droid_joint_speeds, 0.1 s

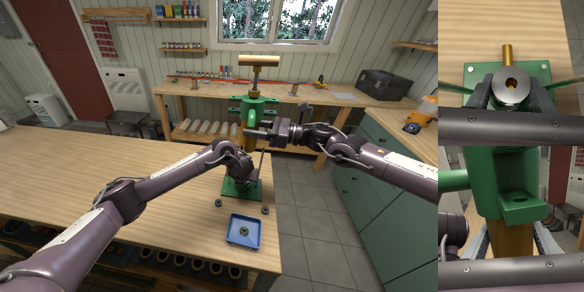R joints 92 46 -100 87 6 36 90, 629 -8 306, 21 98 -5, 98 -22 0, 58. L joints 63 15 -63 82 -68 -55 120, 632 -8 71, 60 -9 -80, -14 -99 0, 50. Torso joints 744. Base. Camera 148 13 588, 78 13 -61, 16 -99 0

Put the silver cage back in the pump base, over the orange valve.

[0.00, 0.00, 0.00, 0.00, 0.00, 0.00, 0.00, 0.57, -0.12, 0.38, -0.37, 0.56, 0.90, -0.19, -0.30, 0.64, 0.000, 0.000, 0.000, 0.00]
